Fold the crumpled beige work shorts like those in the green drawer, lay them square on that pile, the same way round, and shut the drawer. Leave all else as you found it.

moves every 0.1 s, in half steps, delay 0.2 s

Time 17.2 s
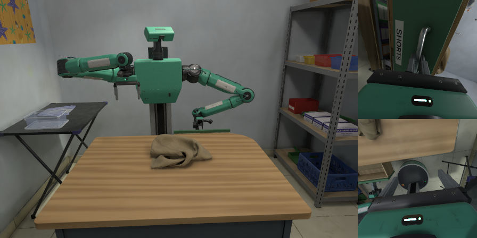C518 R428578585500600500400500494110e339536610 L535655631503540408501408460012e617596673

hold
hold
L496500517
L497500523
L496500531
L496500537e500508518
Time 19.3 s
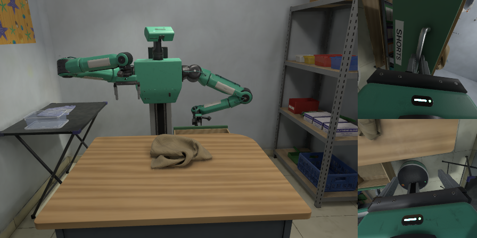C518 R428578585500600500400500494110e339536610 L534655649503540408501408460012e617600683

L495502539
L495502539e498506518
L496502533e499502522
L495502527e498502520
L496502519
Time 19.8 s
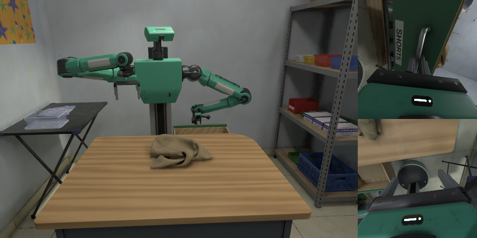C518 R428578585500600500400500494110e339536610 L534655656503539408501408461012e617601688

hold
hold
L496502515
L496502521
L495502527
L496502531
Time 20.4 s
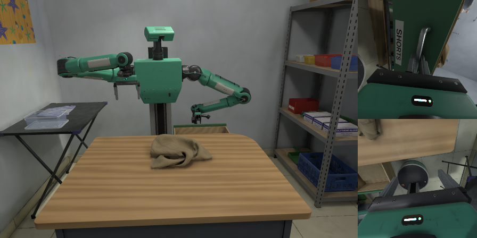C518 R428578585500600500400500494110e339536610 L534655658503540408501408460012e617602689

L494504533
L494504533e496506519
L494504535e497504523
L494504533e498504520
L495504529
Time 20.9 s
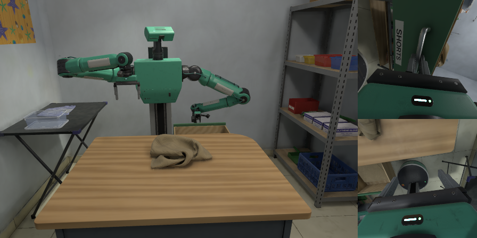C518 R428578585500600500400500494110e339536610 L534655664503539408501408461012e616603693

L495504523
hold
hold
hold
L496504515
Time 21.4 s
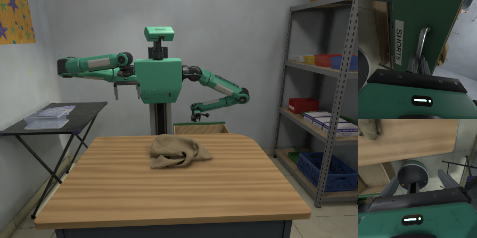C518 R428578585500600500400500494110e339536610 L534655667503539408501408461012e616603695

L495504521
L495504527
L496504531
L494504533
L494504535e496504519
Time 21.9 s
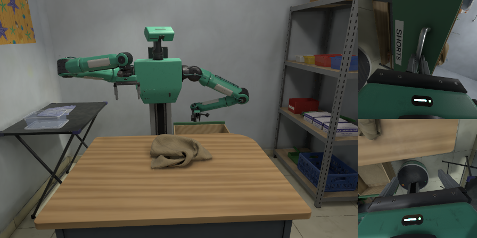C518 R428578585500600500400500494110e339536610 L534655671503539408501408461012e616604696

L494504533e497502523
L494504533e497502523
L495504529
L495504523
hold
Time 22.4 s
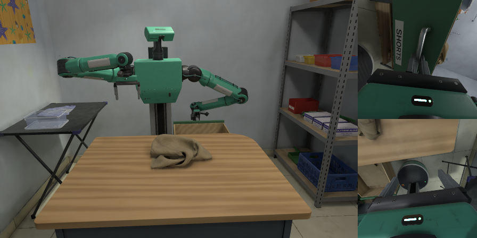C518 R428578585500600500400500494110e339536610 L534655677503539408501408461012e615604701

hold
L495504511
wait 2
L496504513
L496504517
L495504521
L495504523
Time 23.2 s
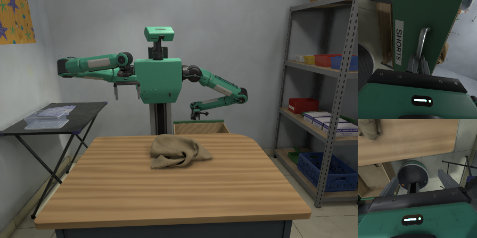C518 R428578585500600500400500494110e339536610 L533655678503539408501408461012e615604701

L495504523
L495504525e494502515
L495504525e496498521
L495504525e496498521
L495506521e498500512
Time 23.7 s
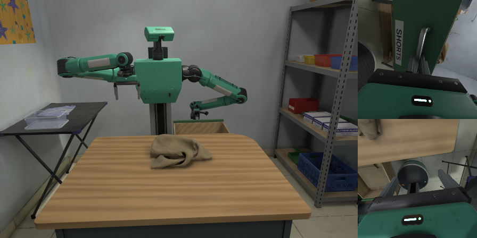C518 R428578585500600500400500494110e339536610 L533654682503539408501408461012e615604704

L494506519
hold
hold
hold
L496506513
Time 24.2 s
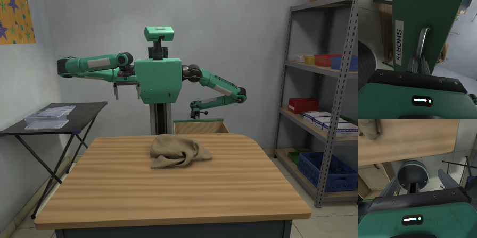C518 R428578585500600500400500494110e339536610 L533654684503539408501408461012e614604706

L494506515
L495506521
L495506523
L495506525
L495506525
L495506525
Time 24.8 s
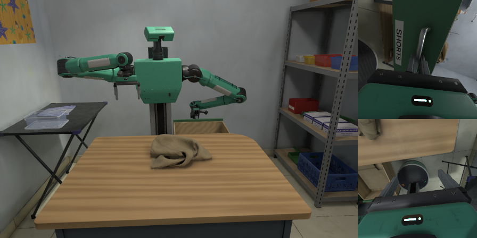C518 R428578585500600500400500494110e339536610 L533654686503539408501408461012e614605707

L495506523e494502515
L495506521e498496518
L494506519e496498517
Le497500510
hold
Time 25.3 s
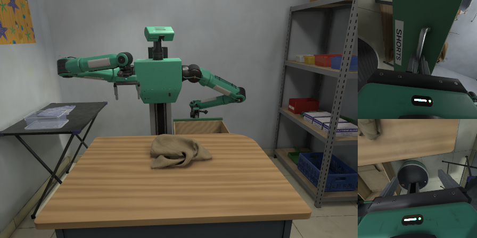C518 R428578585500600500400500494110e339536610 L533654690503539408501408461012e614604710

hold
hold
L497502506504500500533
L499498506
L498488520
L499480538
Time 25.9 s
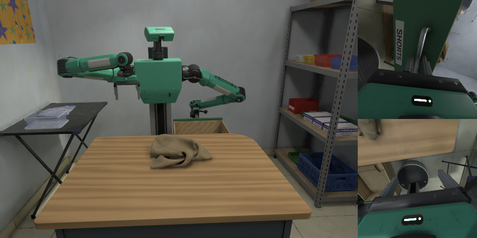C518 R428578585500600500400500494110e339536610 L533654691503540408501408460042e614604711

L498478551e497492527
L498480547e498488531
L498488531e499490522
hold
hold
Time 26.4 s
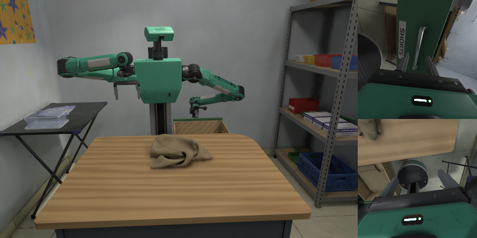C518 R428578585500600500400500494110e339536609 L533650700503541409501409459045e613602717

hold
hold
hold
L500500502
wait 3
R500496502 L498498502
R500488502e500488500 L498488502e500488500
R498474502e500474500 L500474502e500474500
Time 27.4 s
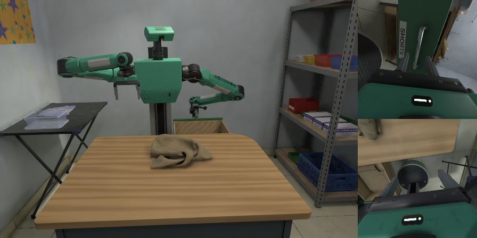C518 R428578585500600500400500494110e339536609 L533650700503541409501409459045e613602717

R498460502e500464500 L500462502e502462500
R498452502e502460500 L498452502e502456500
R500448502e502456500 L498448500e502454500
R500454502e500456500 L500454500e502456500
R498458502e500460500 L500460502e500460500
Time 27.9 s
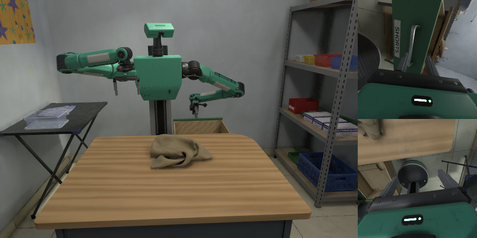C518 R428568585500600500400500494110e339527609 L533640701503541409501409459045e613592717

R498460502e500462500 L498462502e500460498
R498458502e500460500 L498458502e500458498
R498456502e500458500 L498456502e500456500
R498454502e500456500 L500454502e502454500
R500458502e500458500 L500458502e500458498
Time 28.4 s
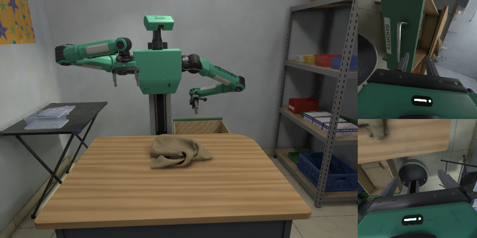C518 R428557585500600500400500494110e339515610 L533629701503541409501409459045e613581717

R500458502e500458500 L498458500e500458498
R500456502e500458500 L498458500e500456500
R498456502e500458500 L498456502e500456500
R498460502e500458500 L500460502e500458498
R498470502e498464500 L500470502e498462498
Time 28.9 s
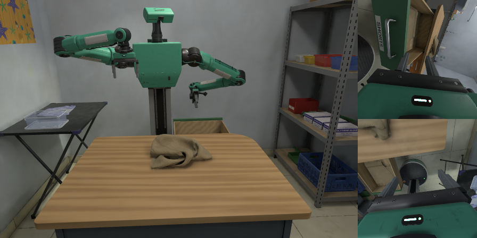C518 R428545585500600500400500494110e339504609 L533618700503541409501409459045e613570717

R498484502e500478500 L498484502
Re500494500
hold
hold
L500498502
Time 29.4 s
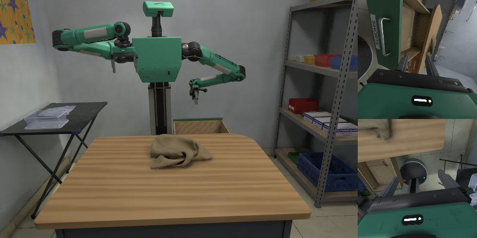C518 R428541585500600500400500494110e339499609 L533613701503541409501409459045e613565717

L500498502500500500504
L507504495
L520512483504500500510
L537520469508500501500
L551528457512500501507
L560532446514498500500
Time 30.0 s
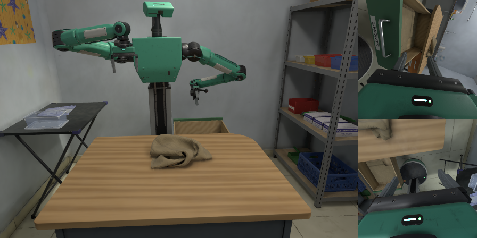C518 R428540585500600500400500494110e339499610 L536614698503543410501410457056e616561713

L561530442516498500508
L557522441516500500500
L555514439518500500505
L553510437522500499500
L551506439528500501505
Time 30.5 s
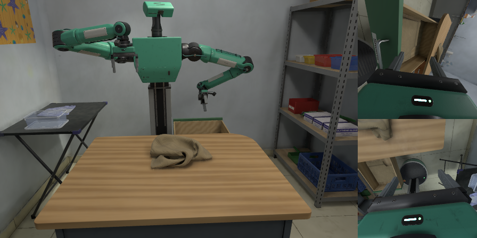C518 R428540585500600500400500494110e339499610 L551622683504555416502416445076e624541702

L551504439532500502500
L549502440534500502506
L547502438534500502500
L539502437532500502500
L524500453524500501500
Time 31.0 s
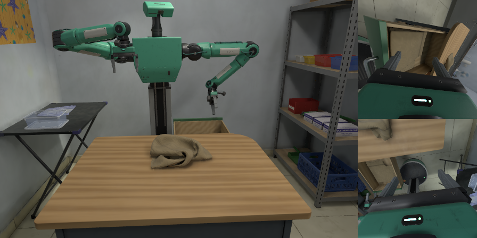C518 R428540585500600500400500494110e339499610 L565624665503576435502435424087e626512697

L509498479
hold
L499498504500500500500
hold
hold
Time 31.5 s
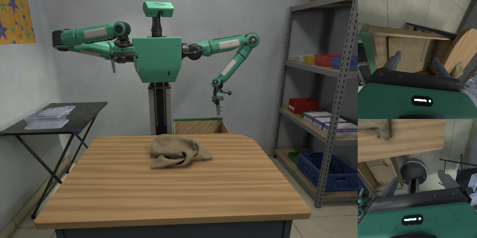C518 R428540585500600500400500494110e339499610 L570625657503584446503446416087e625506697

hold
L505502477514500500505
L509502455528500501510
L506496447532500502500
L502494453534500502505
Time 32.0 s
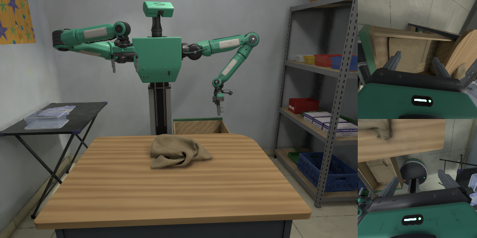C518 R428540585500600500400500494110e339499610 L571625652503589455503455411097e624504696

L501490458534500502500
L499488458534500502505
L501486458532498502500
L499484460533500504503
L498484468527500503500
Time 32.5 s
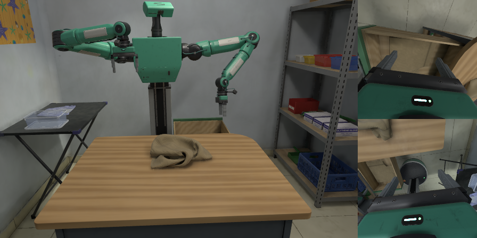C518 R428540585500600500400500494110e339499610 L572623639502599484504484401107e625508693

L497486478520500502500
L499492490510500501500
L498496498504500501500
L498498502
hold
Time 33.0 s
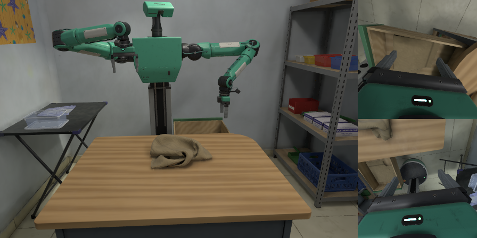C518 R428540585500600500400500494110e339499610 L572621634500600500504500400110e626518693

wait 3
L496496502
hold
L498498502
hold
hold
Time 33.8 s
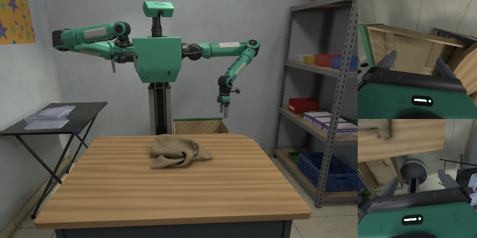C518 R428540585500600500400500494110e339499610 L572621634499600500504500400110e626518693

B503499500
B513496500
B526492500
B538488500
B547485500
B553483499
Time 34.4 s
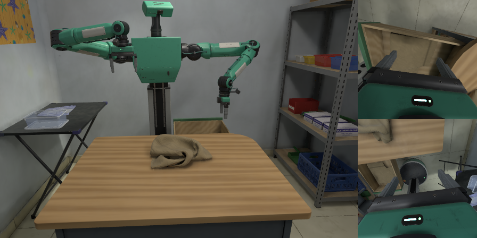C518 R426540576500600499400500494110e336499600 L570621625499600499504500400110e624519683

B553483499
B549484500
B541487500
B530491500
B516495500
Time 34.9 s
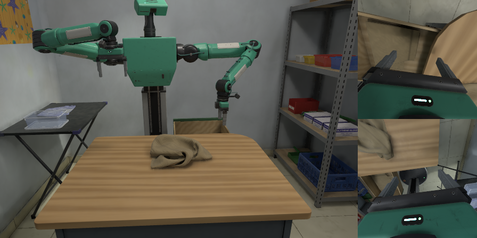C518 R418541548500600500400500494110e329499573 L562621597500600500504500400110e617518656

hold
hold
hold
hold
hold
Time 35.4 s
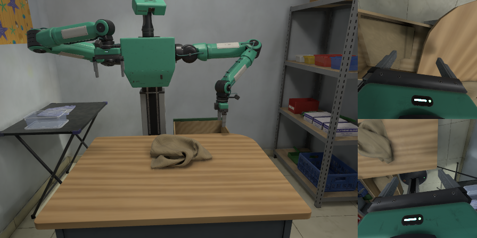C518 R417540546500600499400500494110e328499569 L561621594499600500504500400110e616518652

L498498498
hold
hold
hold
hold
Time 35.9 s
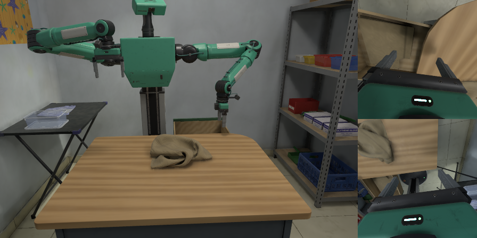C518 R417540545500600500400500494110e328499569 L561621593499600500504500400110e616518652

R504510500500496500500 L497484488500498500500
R512522501500490500500 L495468474
R520536500500482500500 L491452457500496500500
R526546497500478500500 L487442445500494500500
R530552496500476500500 L482438438500492500500
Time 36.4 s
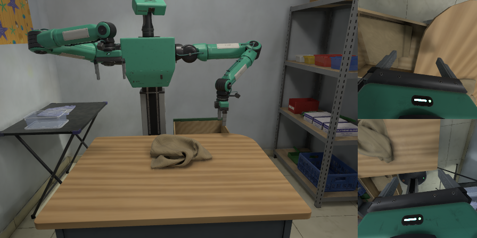C518 R420545544500600500401500487110e330501567 L560615588500600500506500400110e616521652

R530552496500476500500 L480440434500492500500
R528552499500478498500 L476446432500492500500
R528552499500478498500e524518481 L473454429500492498500
R528550497500476500500e528520478 L468462423500492498500
R528550497500476500500e530526478 L464468422500490500500
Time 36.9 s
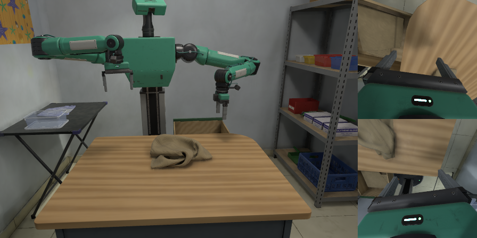C518 R428559543500600500406500467110e337507561 L555600570499600500513500401110e612550643

R530552496500476500500 L458474423500490500500e461546400
R528550497498478500500 L456478425500490498500e471504399
R528550499498476498500 L452478425498490498500e474484400
R528550499500476498500 L449480428498492500500e472482407
R528552499500476500500 L447482428498492500500e467482409
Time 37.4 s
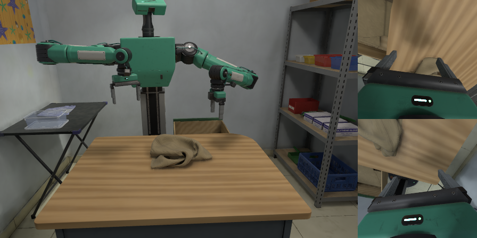C518 R437573541500600500415500447110e345514555 L544594548500600501522500402110e602560618

R530550496500478500500 L447486428500492500500e459488412
R530550496500478500500 L443490428500492500500e457486417
R528550497500478498500 L443490432498492500500e456486423
R520540498500480498500 L453492447498492500500e460494440
R514526500500486500500 L465496464
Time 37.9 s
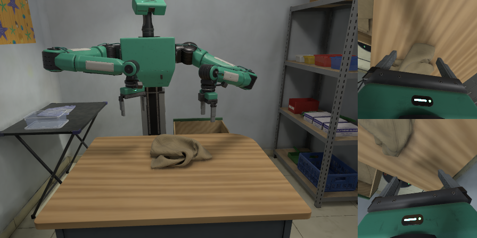C518 R445587539500600500429500430110e353522551 L530591529500600500529500404110e592555595

R508514501 L480498482
R504504503498498500500
hold
R498496502
hold
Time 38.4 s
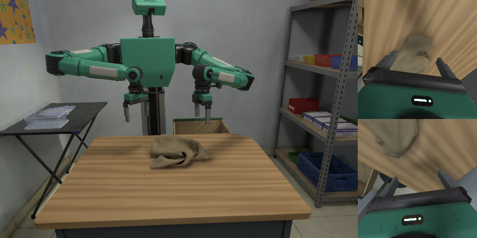C518 R447591539500600500434500425110e356524550 L526591524500600500531500405110e588555590

hold
R496498502
R496496502
hold
hold
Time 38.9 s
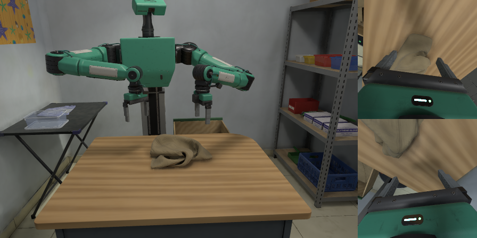C518 R447591539500600500433500425110e355524550 L526591524500600500531500405110e588555590

hold
R507504507498506498500
R516512514496514497500
R527520521491520495500
R533524524489526495500
R538526528489530495500
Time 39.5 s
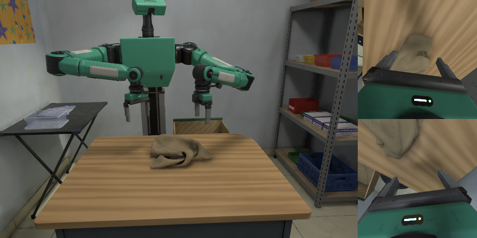C518 R449593541501600498429499430110e357525549 L526591524500600500531500405110e588555590

R537526526489530493500
R537526526489530493500
R538526528489530493500
R538526528487530494500
R537526526487530496500
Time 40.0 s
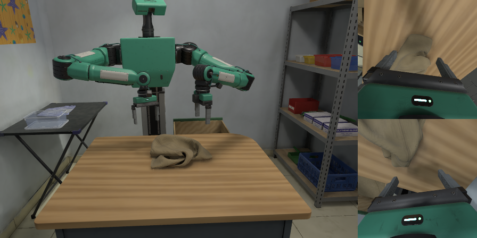C518 R459600547504599487412497452110e367531547 L526591524500600500531500405110e588555590

R535526526489530495500
R535526526489528493500
R535526526487528494500
R535524526489528493500
R529520523491524495500
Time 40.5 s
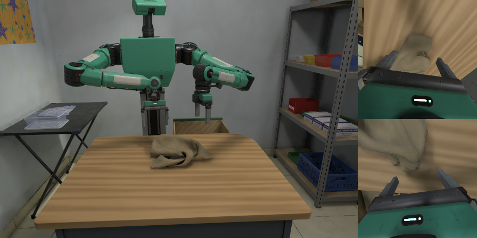C518 R470608553504597476402498478110e380539546 L526591524500600500531500405110e588555590

R520514516494518497500
R507506509
R500500504
hold
hold
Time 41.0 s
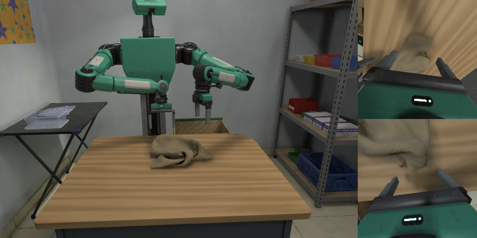C518 R476612557502595469400500494110e388544546 L526591524500600500531500405110e588555590

hold
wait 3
R498500502
hold
hold
R498498502
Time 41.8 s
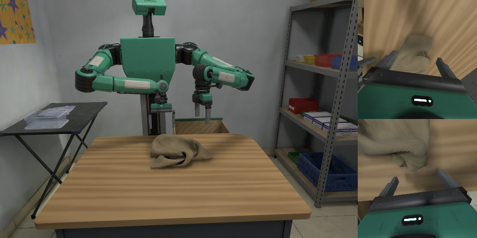C518 R476612557502595470400500494110e388544546 L526591524500600500531500405110e588555590

R491504489496502500478
R476516467488500499500
R472530451484500498471
R478542450484500498500
R489552457488500499496
R496560468
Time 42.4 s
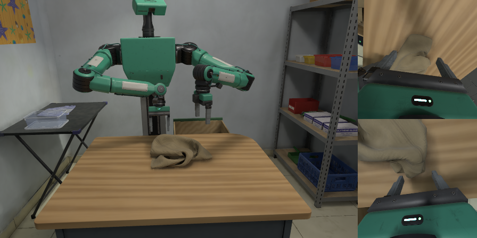C518 R472617550502592462400500494069e383545547 L526591524500600500531500405110e588555590

R498548480
R497522492
R498504498
hold
hold
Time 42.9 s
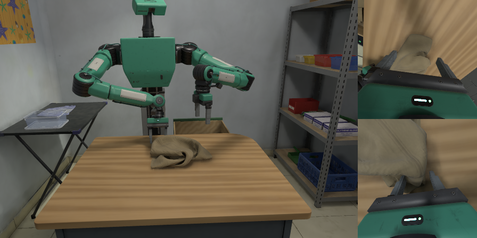C518 R471628543502591458400500494065e383549548 L526591524500600500531500405110e588555590

R498498502498500500485
hold
R498498502500500500500
hold
R498498500500500500490
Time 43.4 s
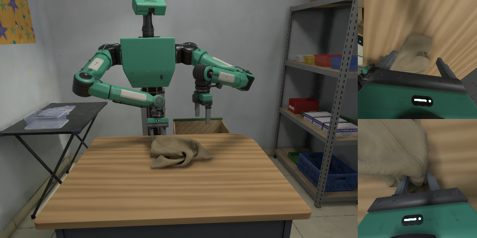C518 R471628543502591458400500494050e384549548 L526591524500600500531500405110e588555590

R498500500500500500490
R498500500500500500494
hold
hold
hold
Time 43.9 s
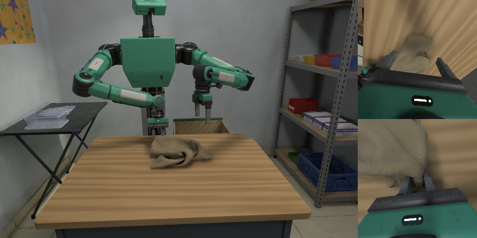C518 R471628543502591458400500494034e384549548 L526591524500600500531500405110e588555590

R498498502500500500490
R498498502500500500490
R498498502500500500495
hold
hold
hold
